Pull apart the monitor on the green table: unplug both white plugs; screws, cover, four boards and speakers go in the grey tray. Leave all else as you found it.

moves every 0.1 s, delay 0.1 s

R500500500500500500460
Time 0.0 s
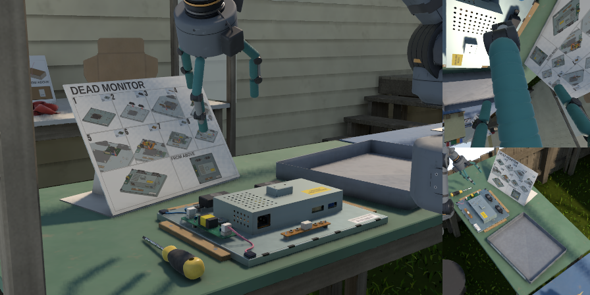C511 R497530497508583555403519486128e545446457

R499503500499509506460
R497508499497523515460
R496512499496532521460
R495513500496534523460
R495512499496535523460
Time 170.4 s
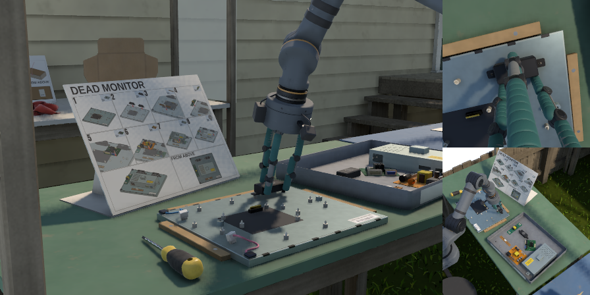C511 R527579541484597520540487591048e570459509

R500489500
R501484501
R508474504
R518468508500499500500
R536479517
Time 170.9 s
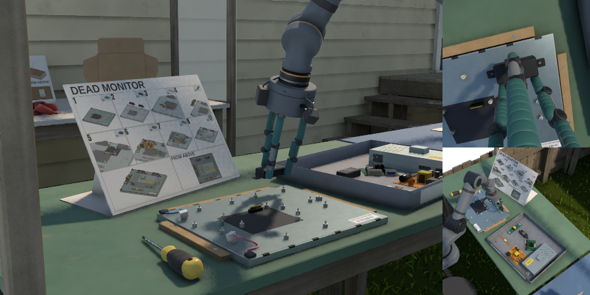C511 R531567543484596521540487591047e577452508

R550494526499498499500
R556501530499497499500
R557501530499497500500
R558501529500498500500
R557501528500498500500
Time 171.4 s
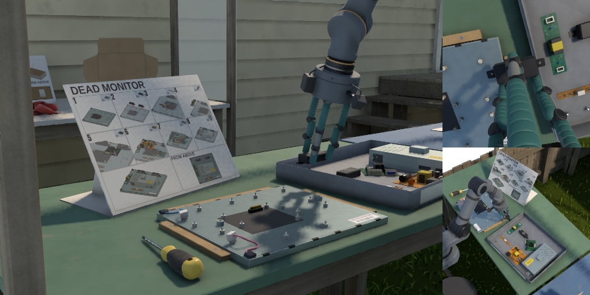C511 R560566559483596520535487593047e598446520

R556501529499497499500
R557501530499497499500
R557502529500497500500
R552504526
R538511519500498500500
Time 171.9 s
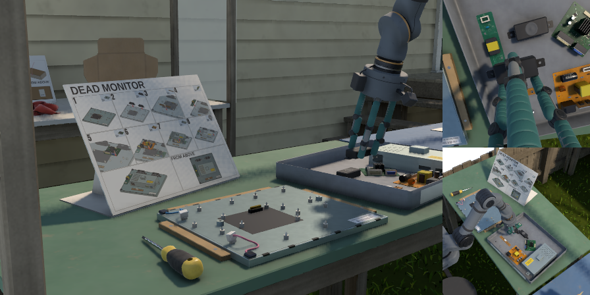C511 R590567574482597519531487594047e622447532

R521518511
R508514505
hold
hold
hold
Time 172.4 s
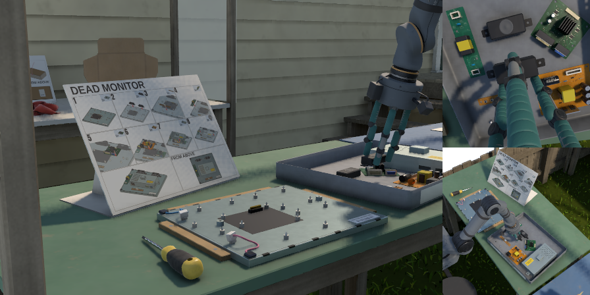C511 R596572577482597519530487595047e626450537

R499512500
R498523500
R498525501
R499521501
R500515500
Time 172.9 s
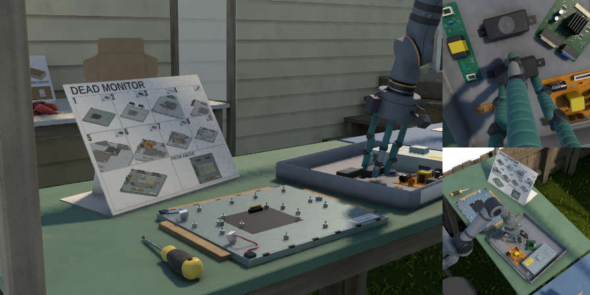C511 R595582578483597519530487595047e624458541

R500510500
R500506500
R499502500500500501513
R499502500500500500500
hold
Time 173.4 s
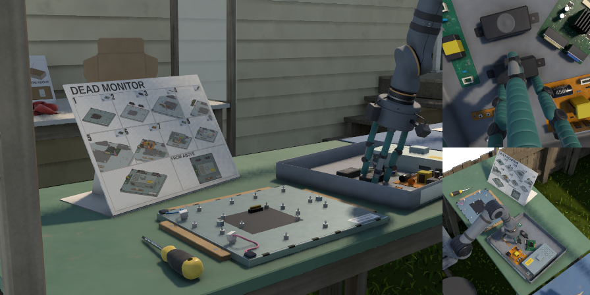C511 R595585577482597519530487595055e624461542

hold
R501500500
hold
hold
hold
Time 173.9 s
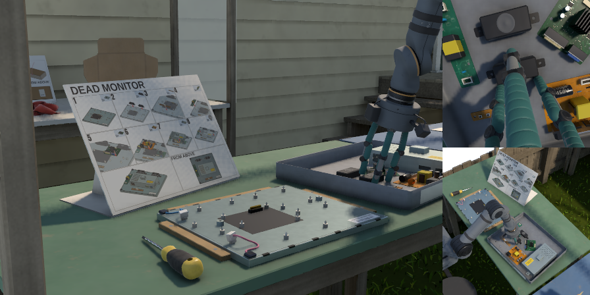C511 R595585577482597519530487595060e624461542

R503487497
R505472494
R507460492
R509456489500501500500
R512457485501503501500
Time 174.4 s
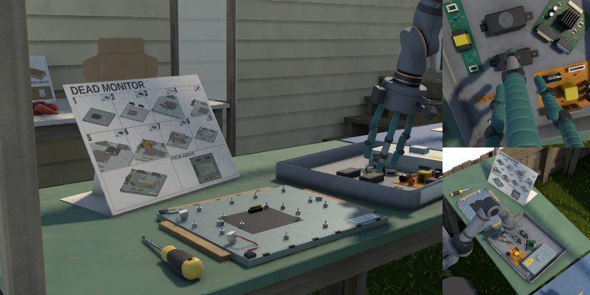C511 R598569574482596519530487594060e629447534

R515459481502505502500
R517462477503506502500
R517465477503506502520
R513473481502506502500
R509482487501504501500
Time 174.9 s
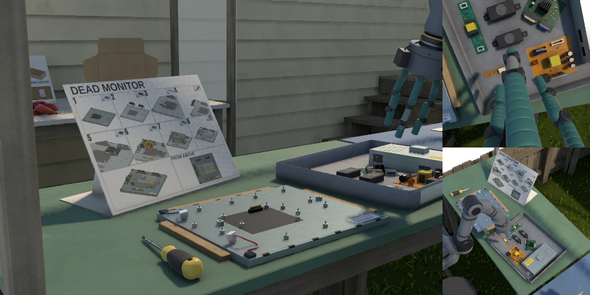C511 R606549563479594527541483590067e641434511

R505492494500502500500
hold
hold
R500500500
hold
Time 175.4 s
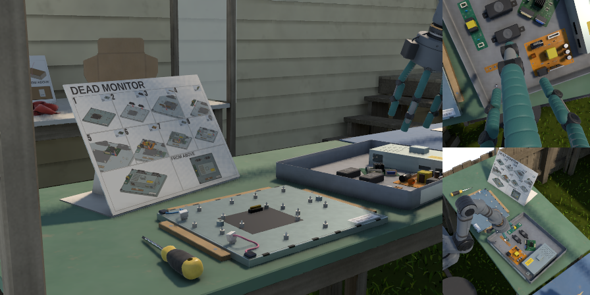C511 R608547562480594527542483589080e643433508

hold
hold
hold
hold
hold
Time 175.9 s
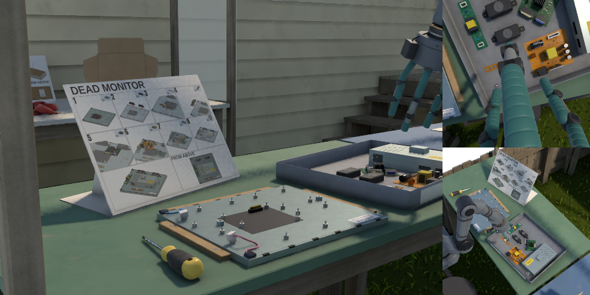C511 R608547562480594527542483589080e642433508

hold
hold
hold
hold
hold
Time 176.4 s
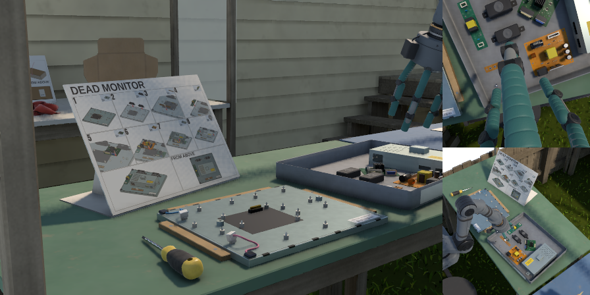C511 R608547562480594527542483589080e642433508

done
